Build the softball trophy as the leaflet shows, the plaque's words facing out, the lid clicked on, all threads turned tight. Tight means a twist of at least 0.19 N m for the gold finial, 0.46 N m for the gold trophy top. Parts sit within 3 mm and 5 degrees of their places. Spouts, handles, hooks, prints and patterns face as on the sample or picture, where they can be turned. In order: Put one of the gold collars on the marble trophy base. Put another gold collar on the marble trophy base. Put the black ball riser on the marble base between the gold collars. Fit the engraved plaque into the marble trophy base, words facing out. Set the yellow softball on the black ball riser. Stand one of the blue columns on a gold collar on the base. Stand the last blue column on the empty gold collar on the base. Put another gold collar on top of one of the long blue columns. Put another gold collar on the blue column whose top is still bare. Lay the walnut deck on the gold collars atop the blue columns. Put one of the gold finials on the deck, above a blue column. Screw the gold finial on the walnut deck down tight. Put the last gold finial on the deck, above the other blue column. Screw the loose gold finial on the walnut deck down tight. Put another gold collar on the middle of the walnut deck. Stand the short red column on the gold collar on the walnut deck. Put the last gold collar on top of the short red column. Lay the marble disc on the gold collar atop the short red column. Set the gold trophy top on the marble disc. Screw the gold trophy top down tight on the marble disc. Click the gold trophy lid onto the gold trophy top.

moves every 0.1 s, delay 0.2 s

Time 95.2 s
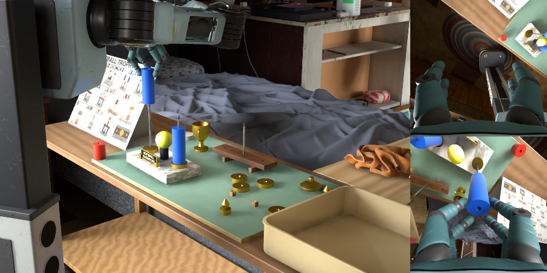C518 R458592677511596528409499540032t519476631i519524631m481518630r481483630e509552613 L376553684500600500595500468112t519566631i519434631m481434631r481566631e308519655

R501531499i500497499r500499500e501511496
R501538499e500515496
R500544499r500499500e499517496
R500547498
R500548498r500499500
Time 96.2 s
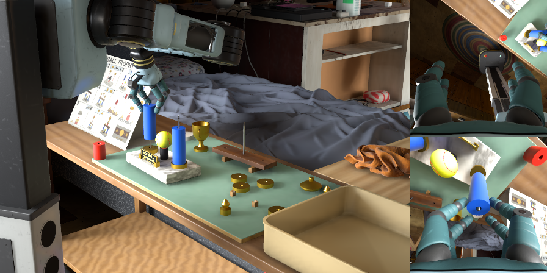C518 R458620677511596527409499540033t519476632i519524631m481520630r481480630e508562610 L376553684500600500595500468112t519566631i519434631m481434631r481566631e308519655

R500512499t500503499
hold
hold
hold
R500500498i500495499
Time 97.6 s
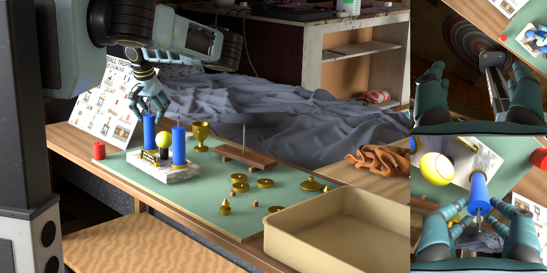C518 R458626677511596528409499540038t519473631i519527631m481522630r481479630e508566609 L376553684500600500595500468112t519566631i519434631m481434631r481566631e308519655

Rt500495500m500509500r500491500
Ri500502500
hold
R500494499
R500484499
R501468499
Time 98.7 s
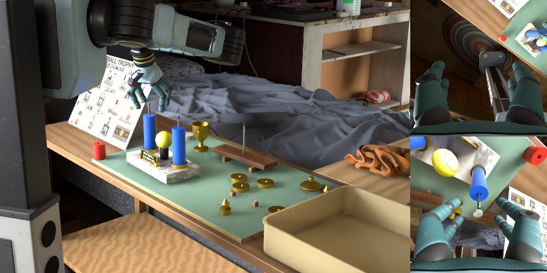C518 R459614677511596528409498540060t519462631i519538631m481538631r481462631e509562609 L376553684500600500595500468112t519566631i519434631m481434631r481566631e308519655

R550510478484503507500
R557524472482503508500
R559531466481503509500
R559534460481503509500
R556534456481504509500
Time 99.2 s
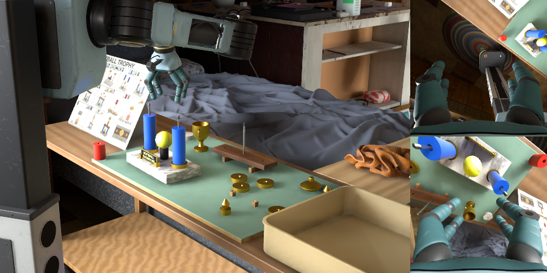C518 R473610671504599512410499543060t519462631i519538631m481538631r481462631e516558602 L376553684500600500595500468112t519566631i519434631m481434631r481566631e308519655

R553534452482504509500
R551534448482504509500
R548533445482503509500
R546532443482503509500e509499471
R543532441483503509500
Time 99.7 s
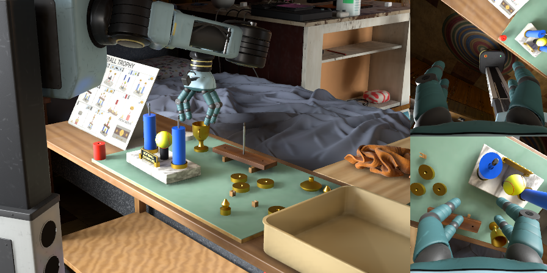C518 R494623654492599488412499548060t519462631i519538631m481538631r481462631e522560588 L376553684500600500595500468112t519566631i519434631m481434631r481566631e308519655

R541531440484503508500
R538530438484503508500
R534528440485503508500
R529524446487502507500
R522520458490502505500
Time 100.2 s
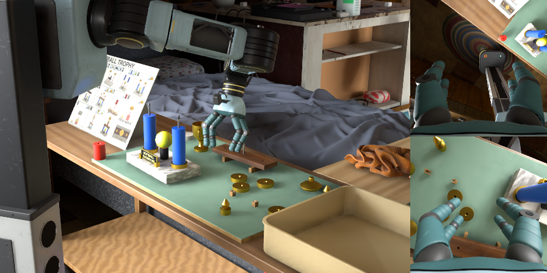C518 R511635632479592467414499551060t519462631i519538631m481538631r481462631e525560577 L376553684500600500595500468112t519566631i519434631m481434631r481566631e308519655

R514518472494501503500
R507515484
R503510493
hold
hold
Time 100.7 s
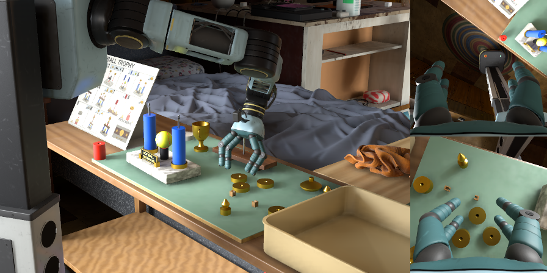C518 R519644616472586456416499554060t519462631i519538631m481538631r481462631e526561573 L376553684500600500595500468112t519566631i519434631m481434631r481566631e308519655

hold
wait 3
R498499500
hold
R498499500
hold
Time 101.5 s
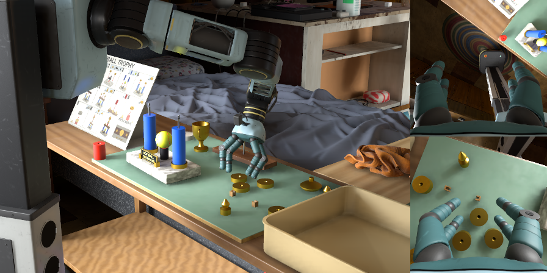C518 R519645616472585456416500553060t519462631i519538631m481538631r481462631e526562573 L376553684500600500595500468112t519566631i519434631m481434631r481566631e308519655

hold
R499507499
R499514499499500500500
R499521499
R499523499
R499522499
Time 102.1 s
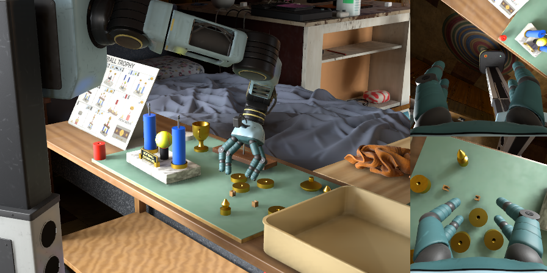C518 R519647616472585456415500553060t519462631i519538631m481538631r481462631e525563573 L376553684500600500595500468112t519566631i519434631m481434631r481566631e308519655

R499518499
hold
hold
hold
hold
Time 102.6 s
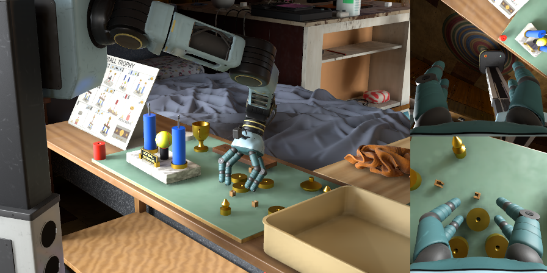C518 R519654616472585455416500554060t519462631i519538631m481538631r481462631e523567577 L376553684500600500595500468112t519566631i519434631m481434631r481566631e308519655

hold
Rt500511500i500489500m500490500r500510500
Rt500508498i500487498m500487498r500513498
Rt500521495i500468491m500468491r500532491
Rt500532488i500454477m500453477r500547477
Rt500530487i500458476m500453474r500546474
Rt500489504i500518506m500500501r500500501
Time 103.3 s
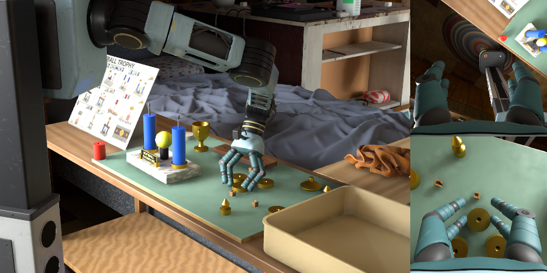C518 R519655616472585455415500553035t519473630i519524630m481528630r481472630e523567577 L376553684500600500595500468112t519566631i519434631m481434631r481566631e308519655

Rt500482507i500528511
Rm500500501
Ri500514504m500498501r500502501
hold
R499495499
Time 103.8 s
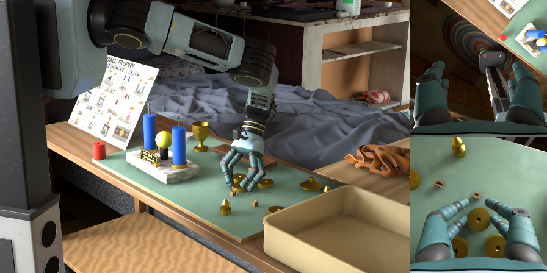C518 R519655616472585455415500553032t519474631i519522630m481529631r481471631e523567577 L376553684500600500595500468112t519566631i519434631m481434631r481566631e308519655

R499486499m500497500r500503500
R498471500r500504499
R497453501m500496500
R491441504m500496499r500504499
R483434509500501500500m500495499r500504499e508475490
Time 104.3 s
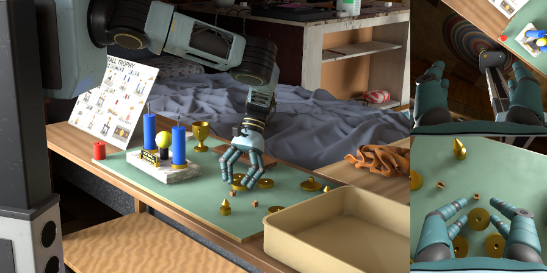C518 R519651616472585455415500553038t519473631i519527631m481529632r481471632e524565575 L376553684500600500595500468112t519566631i519434631m481434631r481566631e308519655

R472435515500502501500
R462440520499503501500r500505499
R453446525499504501500m500495499
R448451528499505501500
R444455530499505501500m500494498r500506499
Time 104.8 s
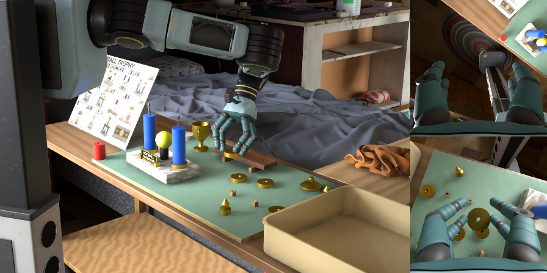C518 R512629620472585457416500555038t519473631i519527631m481529632r481471632e527557571 L376553684500600500595500468112t519566631i519434631m481434631r481566631e308519655

R443457530499505501500
R443459530500504501500r500506498
R445461529500504501500r500507498
R452468526500504501500m500494499e490498535
R461480521m500493499
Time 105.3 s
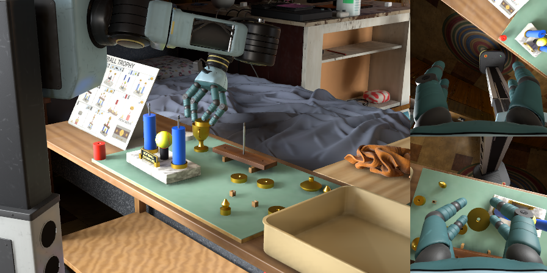C518 R492612631469585458420500560038t519473631i519527631m481529631r481471631e526557580 L376553684500600500595500468112t519566631i519434631m481434631r481566631e308519655

R472495514
R483508508r500507499
R492513503500501500500
R497511500m500492498
hold
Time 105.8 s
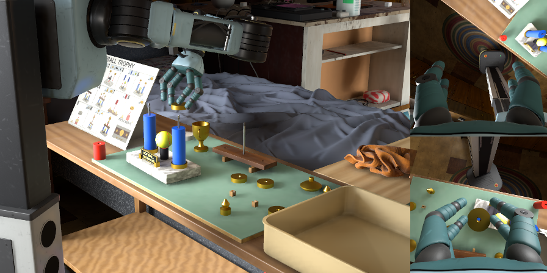C518 R478605640467585458422500562038t519473631i519527631m481529631r481472631e522557590 L376553684500600500595500468112t519566631i519434631m481434631r481566631e308519655

Rm500491498r500508499
hold
hold
hold
Rr500509498
R500500499m500491499
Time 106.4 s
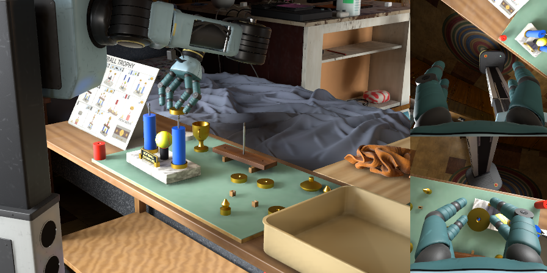C518 R477608640467585458422500563038t519473631i519527631m481528631r481471631e522558591 L376553684500600500595500468112t519566631i519434631m481434631r481566631e308519655

hold
Rr500509498
Rr500510498
Rm500490498
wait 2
R500502498502500500500
R501504498503500500500m500489498
R501507498
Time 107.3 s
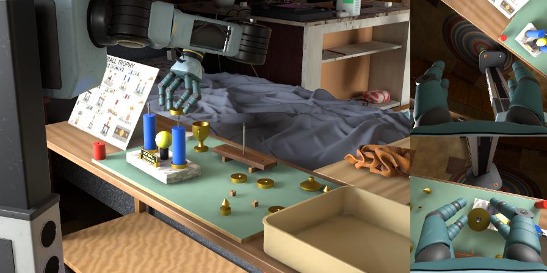C518 R477608640467585459422500563038t519473631i519527631m481528631r481472631e522558591 L376553684500600500595500468112t519566631i519434631m481434631r481566631e308519655

R501510498r500511498
R500514499
R500518499
R499519499m500489497
R499518499
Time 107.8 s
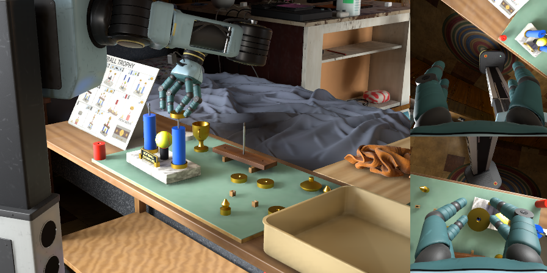C518 R477611640467586461422499563038t519473631i519527631m481528631r481472631e522559589 L376553684500600500595500468112t519566631i519434631m481434631r481566631e308519655

R500515499
R500512498m500489497r500512497
R500508499
Rm500488497
hold
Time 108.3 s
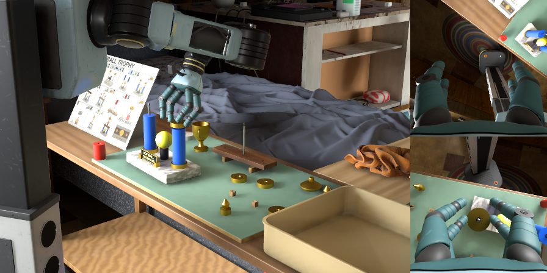C518 R477617640467586460422499563038t519473631i519527631m481528631r481472631e522561590 L376553684500600500595500468112t519566631i519434631m481434631r481566631e308519655

Rr500512497
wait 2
Rt500490500i500510500m500498499r500502499
Rm500500499r500500499
Rm500501499r500499499
Rm500502499r500498499
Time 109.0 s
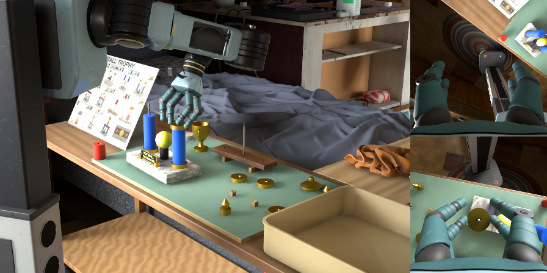C518 R477619640467586461422499563042t519471631i519528631m481528631r481472631e521561590 L376553684500600500595500468112t519566631i519434631m481434631r481566631e308519655

Rm500503500r500497500
Rm500505500r500496500
Rm500506501r500494501
hold
R500495499
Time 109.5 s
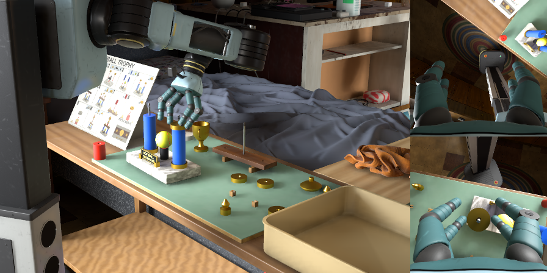C518 R477619640467586461422499563058t519463631i519536631m481532630r481468630e521561590 L376553684500600500595500468112t519566631i519434631m481434631r481566631e308519655

R500486499m500502500
R502476498501500499500
R506469497
R515473494503499497500
R525486492505499496500
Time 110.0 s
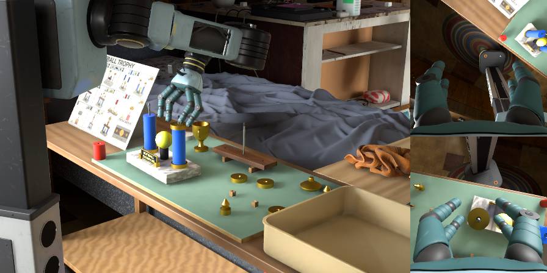C518 R477616640467586461422499563058t519463631i519536631m481537631r481464631e522560589 L376553684500600500595500468112t519566631i519434631m481434631r481566631e308519655

R537504489507498494500
R546520487509497493500
R553530485510497491500
R557535484512497490500
R559538484512497490500
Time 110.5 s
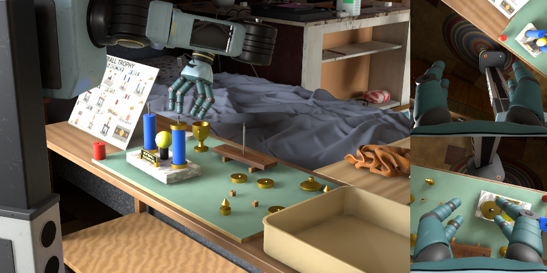C518 R487612637472590466421499562058t519463631i519536631m481537631r481464631e525557582 L376553684500600500595500468112t519566631i519434631m481434631r481566631e308519655

R560538484512496490500
R560539484512496490500
R560539483513496490500
R559539483513497490500
R559538483513497490500
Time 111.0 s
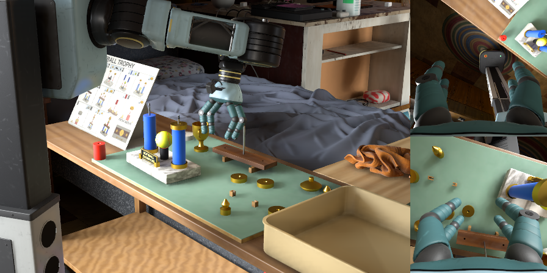C518 R510626632484597480419499558058t519463631i519537631m481537631r481464631e527555569 L376553684500600500595500468112t519566631i519434631m481434631r481566631e308519655

R555535484512497491500
R548531486511497492500
R537526490509498493500
R524522493
R512517496
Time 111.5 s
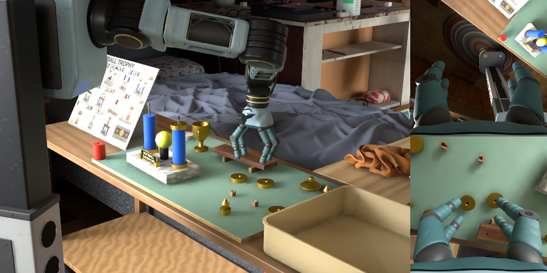C518 R531641627495600495416499554058t519463631i519537631m481537631r481464631e528554560 L376553684500600500595500468112t519566631i519434631m481434631r481566631e308519655

hold
R501505499
hold
hold
hold
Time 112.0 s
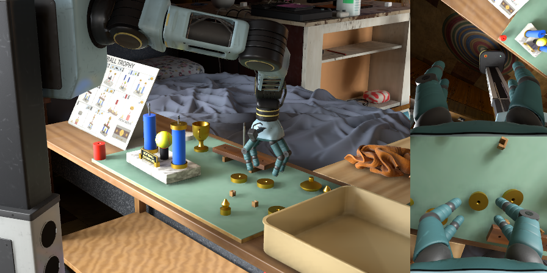C518 R538647625500600500416500554058t519463631i519537631m481537631r481464631e527554559 L376553684500600500595500468112t519566631i519434631m481434631r481566631e308519655

hold
hold
R499499500
R498499500
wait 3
R499507500t500504500i500496500m500496500r500503500e500500505
R499514500t500509499i500486498m500486499r500514498
R499521500t500504500i500497500m500496500r500503500
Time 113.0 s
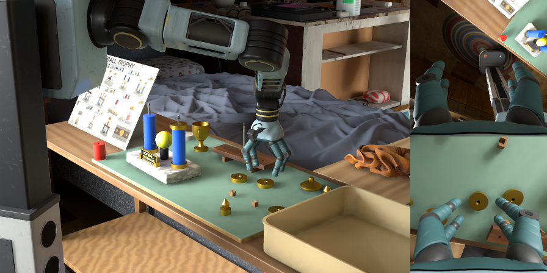C518 R538647625500600500416500554058t519463631i519537631m481537631r481464631e527555559 L376553684500600500595500468112t519566631i519434631m481434631r481566631e308519655

R499523499t500512497i500482496m500482496r500518496
R499521499t500498500i500504500m500504500r500496500
R499517498501499499500i500505501r500495501
R499511499
hold
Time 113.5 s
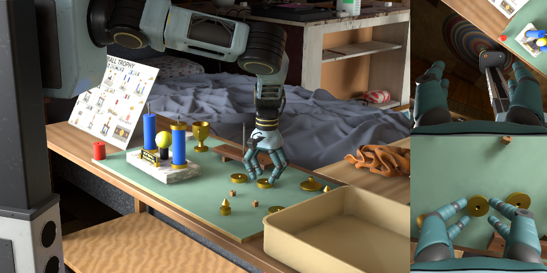C518 R538654626500600499416500554034t519473630i519524629m481524629r481476629e527557562 L376553684500600500595500468112t519566631i519434631m481434631r481566631e308519655

R500502499500500500500r500498500
hold
hold
R499499500
Rt500505500i500495500m500495500r500505500
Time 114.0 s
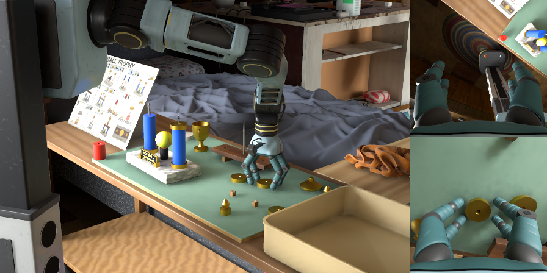C518 R538657625500600500415500553049t519467631i519533631m481533631r481467631e527558563 L376553684500600500595500468112t519566631i519434631m481434631r481566631e308519655

hold
Rt500505500i500495500r500505500
Rt500505500i500494500m500496500r500505500
Rt500505500i500495500m500496500r500505500
Rt500504500i500494500m500496500r500505500
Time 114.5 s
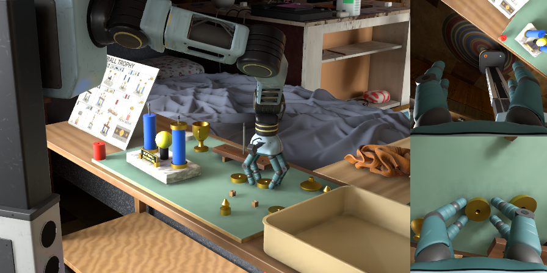C518 R538657626500600500415500553040t519472631i519528631m481529631r481472631e527558563 L376553684500600500595500468112t519566631i519434631m481434631r481566631e308519655

Rt500504500i500494500m500496500r500505500
Rt500504500i500494500m500496500r500505500
Rt500504500i500499499m500496500r500505500
Rt500499500i500499499m500496500r500500499
Rt500504499i500491498m500494499r500507498
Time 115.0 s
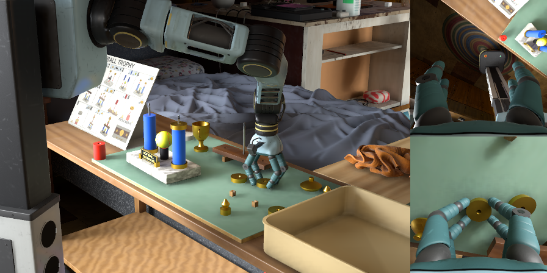C518 R538657626500600500415500553030t519478631i519524632m481524631r481477631e527558563 L376553684500600500595500468112t519566631i519434631m481434631r481566631e308519655

Rt500509497i500482495m500487496r500514495
R499498499r500515495
R499489499i500485495m500488496r500515495
R499477499i500485495
R498459501t500509497m500488496r500515495
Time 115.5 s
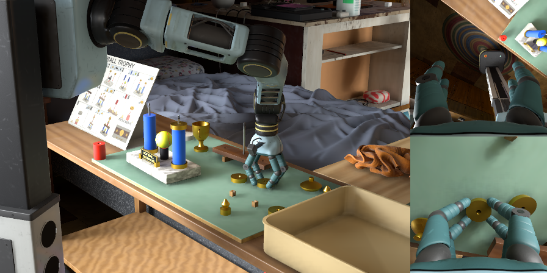C518 R538657625500600500415500553027t519479631i519522631m481522631r481478631e527558563 L376553684500600500595500468112t519566631i519434631m481434631r481566631e308519655

R494445502i500484495m500487496
R487435507500501500500t500510497i500482494m500485495r500517494
R477433512t500511496i500480492m500483494r500519493
R466437520500501500500t500512496i500479492r500520493
R455445526500502500500m500483494
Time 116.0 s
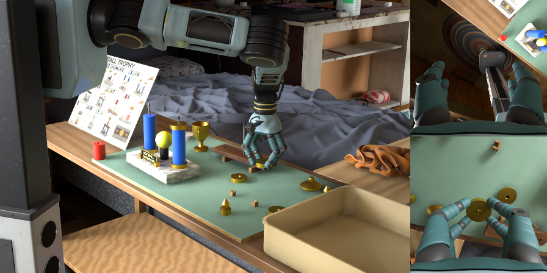C518 R536640627500600500415500553026t519480630i519522631m481521631r481479631e528552558 L376553684500600500595500468112t519566631i519434631m481434631r481566631e308519655

R446457531
R439468535500503500500
R435476537e499512542
R433481538500503501500
R433483538
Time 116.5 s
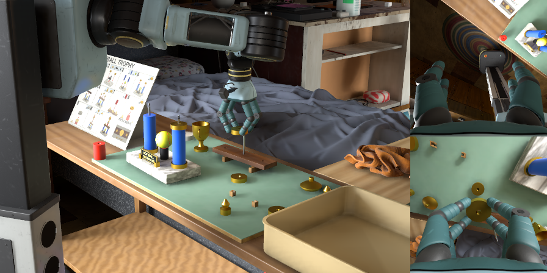C518 R518622637501600500417500556026t519480630i519522631m481521630r481479631e528551561 L376553684500600500595500468112t519566631i519434631m481434631r481566631e308519655

R433485538500503501500
R433485538
R433485539500503500500
R433485539500503500500
R432485539500503500500e470507562
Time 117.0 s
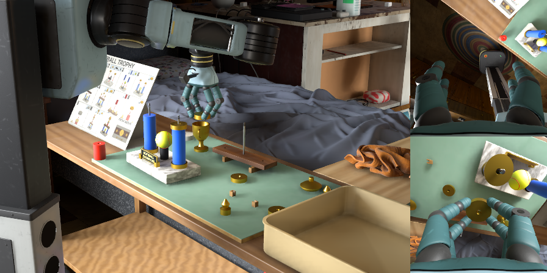C518 R493616652500600500419500558026t519480630i519522631m481521630r481479631e526556580 L376553684500600500595500468112t519566631i519434631m481434631r481566631e308519655

R432485538e466504560
R434485537501503500500e462502557
R441487532e463500549
R451489527501502501500
R466496518
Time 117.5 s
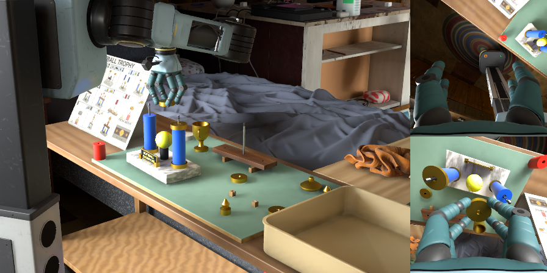C518 R468611667500600499421501562026t519480630i519522631m481521630r481479631e514559604 L376553684500600500595500468112t519566631i519434631m481434631r481566631e308519655

R479502511501501501500
hold
hold
hold
hold
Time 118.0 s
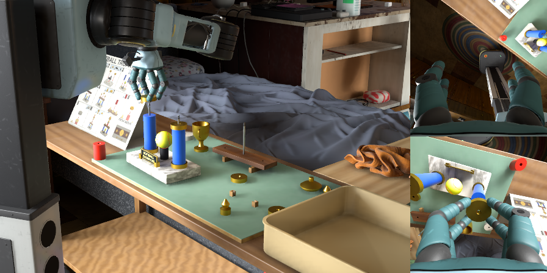C518 R456610674500600500422500563026t519480630i519522631m481521630r481479631e505560614 L376553684500600500595500468112t519566631i519434631m481434631r481566631e308519655

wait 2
Rt499511497i501480493m501483494r501520493
R501500498
Ri501480493m501482494r501520493
R501500498i501480492m501482493r501520493
R501500498
hold
Ri501480492m501483493r501520493
Ri501480493m501483494r501520493
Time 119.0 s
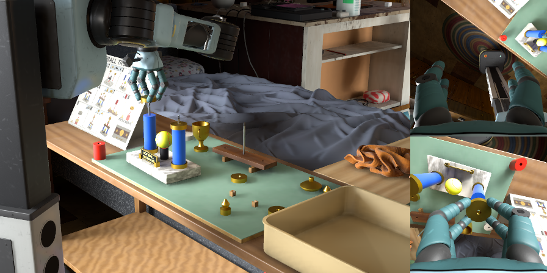C518 R457610674500600500422500563026t519480630i519521631m481521630r481479631e505560614 L376553684500600500595500468112t519566631i519434631m481434631r481566631e308519655

hold
R501504498
R501508498
R501513497
R501515498i501480493m501483494r501520493
R500519498
R500522499i501480493m501483494r501520493
